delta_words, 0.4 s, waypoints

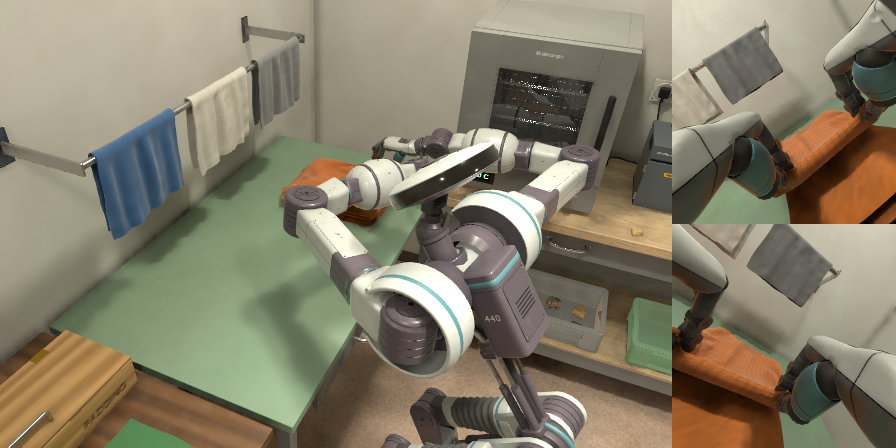R 181 1020 1839, -40 88 26, -75 -47 47, 6, tips 20 48 152, 30 66 156, 6 83 154. L 107 1022 1677, -39 89 25, 74 46 -48, 2, tips 16 -52 151, 31 -64 155, 6 -84 155. Base. Camera 1938, 1 57 82, 100 -1 0

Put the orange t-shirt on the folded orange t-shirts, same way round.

R right 33 down 34 near 14 tipnear 2 ccw 1 tipright 3 close 6t506533485i498472487m500500500 L right 33 down 33 near 15 tipnear 2 tipright 2 close 2t511471486i497528487m500501500 B500500500
